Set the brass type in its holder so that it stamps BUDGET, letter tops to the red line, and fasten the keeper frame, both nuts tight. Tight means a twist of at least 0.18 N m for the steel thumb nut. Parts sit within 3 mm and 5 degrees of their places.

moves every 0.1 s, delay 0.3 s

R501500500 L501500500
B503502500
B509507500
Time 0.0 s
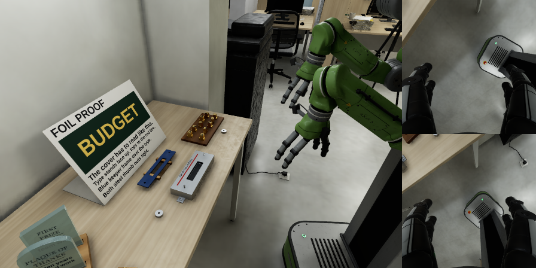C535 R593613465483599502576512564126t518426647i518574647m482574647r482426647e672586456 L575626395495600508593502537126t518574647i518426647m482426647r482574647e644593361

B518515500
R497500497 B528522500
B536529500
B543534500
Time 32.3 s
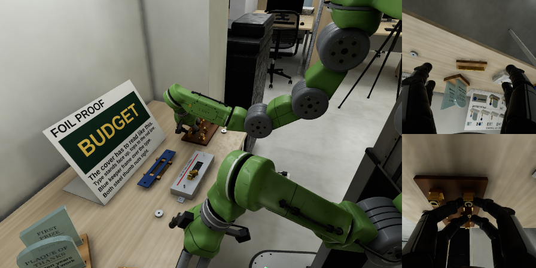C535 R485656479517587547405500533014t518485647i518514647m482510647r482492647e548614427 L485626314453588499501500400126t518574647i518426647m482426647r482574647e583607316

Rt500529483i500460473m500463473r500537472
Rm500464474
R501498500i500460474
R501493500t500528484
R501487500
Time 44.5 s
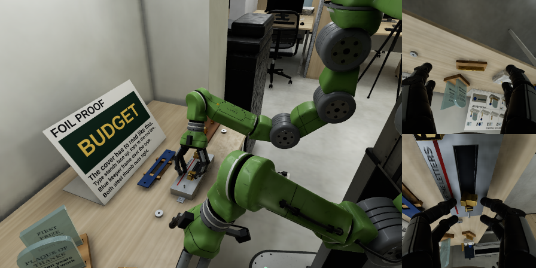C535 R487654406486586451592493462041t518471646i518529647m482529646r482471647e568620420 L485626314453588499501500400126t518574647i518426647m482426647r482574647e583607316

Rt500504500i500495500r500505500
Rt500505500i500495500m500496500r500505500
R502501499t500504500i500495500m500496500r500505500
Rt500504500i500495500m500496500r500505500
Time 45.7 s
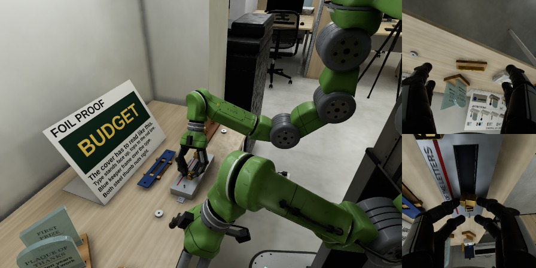C535 R487654405486586452592493462027t518478646i518521647m482517646r482485647e568620420 L485626314453588499501500400126t518574647i518426647m482426647r482574647e583607316

Rm500496500r500505500
R501500501m500496500r500505500
R502500502m500495500
R504500506m500495500
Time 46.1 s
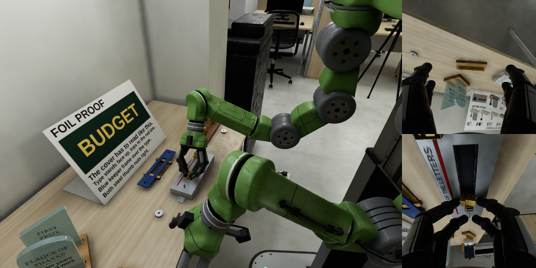C535 R487654405486586452592493462027t518477646i518521647m482512646r482491647e568620420 L485626314453588499501500400126t518574647i518426647m482426647r482574647e583607316

R505500510m500495500
R506500512t500502499i500495498m500497498r500504498
R506500512t500506498i500489496m500492495r500510495
R505500510t500510497i500485494m500487493r500516492
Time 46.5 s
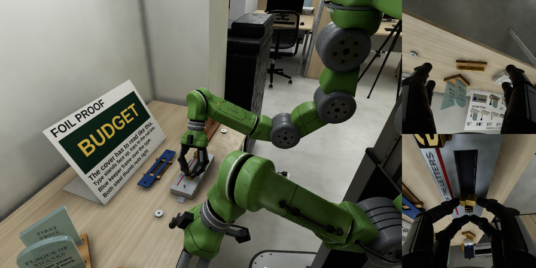C535 R488654407486586452592493462028t518477646i518521647m482508647r482494647e568620420 L485626314453588499501500400126t518574647i518426647m482426647r482574647e583607316

R504500508i500487496m500488495r500513494
Rt500505499i500492498m500493497r500508496
Rt500503500i500494499m500495498r500506498
R501500500t500503499r500506497
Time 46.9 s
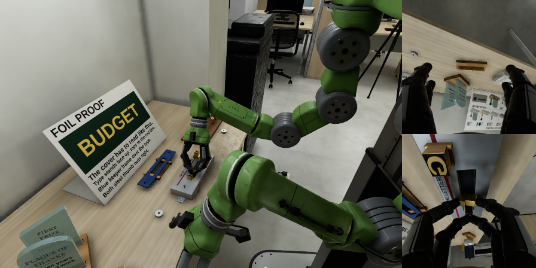C535 R490654412486586451592493462024t518478646i518519646m482507646r482496646e570620421 L485626314453588499501500400126t518574647i518426647m482426647r482574647e583607316

Rt500504499i500492498m500493497r500507497
R501501500i500494498m500494498r500506497
Rt500501499i500498499m500498499r500502499
Rt500499500i500501500m500501500r500499500
Ri500502500m500501500r500499500
Rt500498501i500502500m500502500r500498500
Rt500497501i500502500m500503500r500497500
Rt500492501i500505500m500507500r500493500
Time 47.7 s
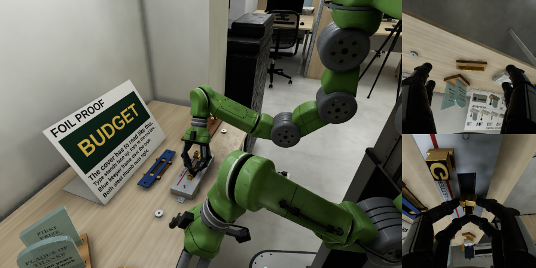C535 R490654412487586452592493462026t518478646i518520647m482509646r482494647e570620421 L485626314453588499501500400126t518574647i518426647m482426647r482574647e583607316

Rt500487500i500508500m500516500r500484500
Rt501486500i500506500m500515500r500481500
Rt501488500i500502500
Rt501492501m500505500
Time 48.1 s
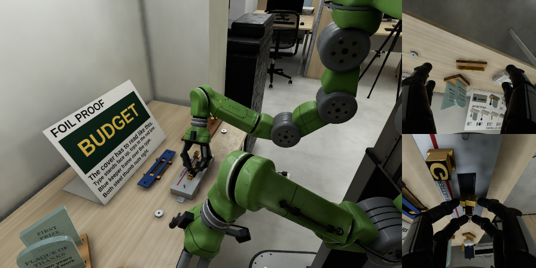C535 R490654412486586452592493462033t518475646i518524647m482514646r482490647e570620421 L485626314453588499501500400126t518574647i518426647m482426647r482574647e583607316

Rr500497500
hold
hold
R501500500t500497501
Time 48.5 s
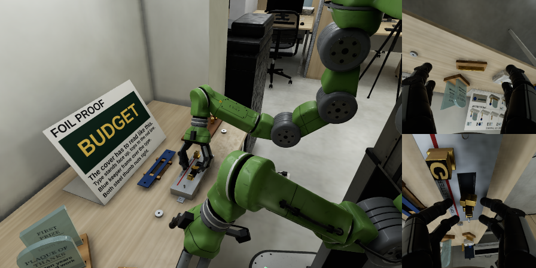C535 R490654412486586452592493462047t519464646i518528647m482527646r482473647e570620421 L485626314453588499501500400126t518574647i518426647m482426647r482574647e583607316

R501496500t500498501
R500491500499500500500t500499501
R500486500t500504500
R501484500500502500500t500506500
R502488500499510501500t500507500
R502495500498518502500t500506500
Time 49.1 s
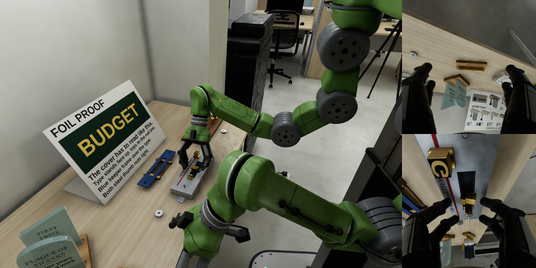C535 R490652412486586451592493462050t519462647i518528647m482527646r482473647e569619421 L485626314453588499501500400126t518574647i518426647m482426647r482574647e583607316

R500500501498523503500t500505500
R498500502498525503500
R497500502498525503500
R492500502498525504500
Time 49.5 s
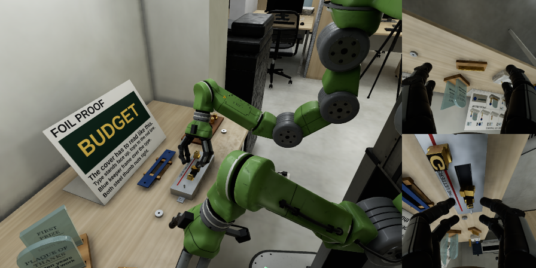C535 R490648413479585453586494450042t519469647i518528647m482527646r482473647e573620421 L485626314453588499501500400126t518574647i518426647m482426647r482574647e583607316

R482499504499526504500
R476498505499526503500
R479500504499527503500
R496501498500534505500
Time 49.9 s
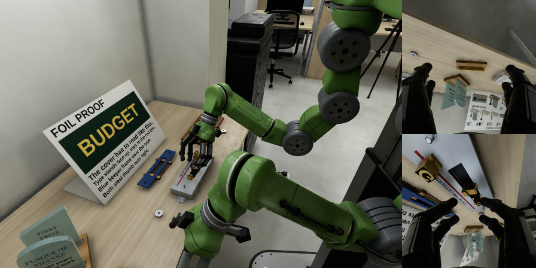C535 R487648414459583462563496422039t519472647i518528647m482527646r482473647e580628418 L485626314453588499501500400126t518574647i518426647m482426647r482574647e583607316

R514501492501541506500
R525500491502543506500
R526499494503541506500
R524499498502531505500
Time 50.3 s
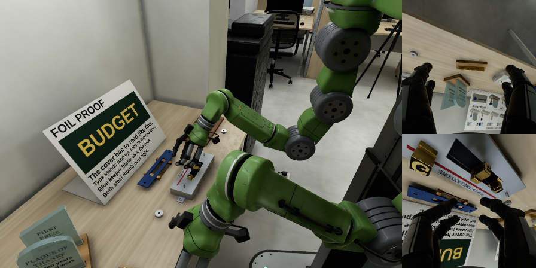C535 R479648416443580483525497403039t519472647i518528647m482527646r482473647e584631416 L485626315453588499501500400126t518574647i518426647m482426647r482574647e583607316

R520500502501520503500
R512501503500510501500
hold
Re498508500
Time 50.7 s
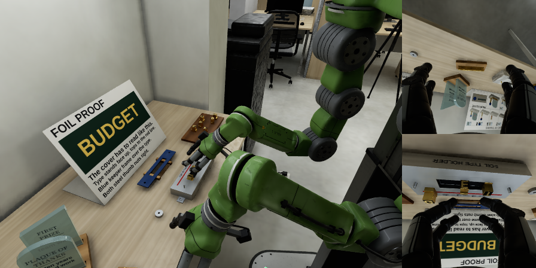C535 R488647414437575518474500404039t519472647i518528647m482527646r482473647e597631416 L485626314453588499501500400126t518574647i518426647m482426647r482574647e583607316

Re498508499
hold
hold
R501501500t500504500i500496500m500497500r500503500
R501503500t500506500i500495500m500495500r500505500
